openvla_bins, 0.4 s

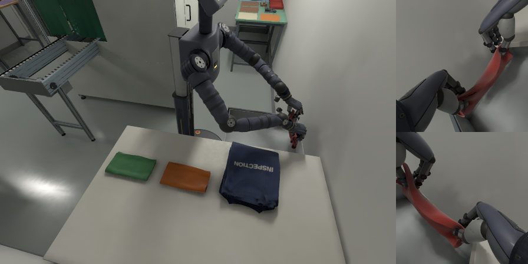R 609 24 1171, 26 63 73, 96 -19 -19, 2, tips 22 33 126, 22 50 126, 6 49 125, -12 43 120, -28 48 110. L 645 -102 1281, 21 76 62, -76 -27 59, 4, tips 10 -29 125, 20 -49 125, 2 -49 126, -12 -45 120, -28 -89 109. Base. Camera 1767, -1 -66 -75

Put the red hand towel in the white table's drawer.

143 149 147 130 127 133 0 128 128 128 128 128 128 128 128 128 128 128 128 128 128 128 144 149 147 131 125 129 0 128 128 128 128 128 128 128 128 128 128 128 128 128 128 128 128 128 128
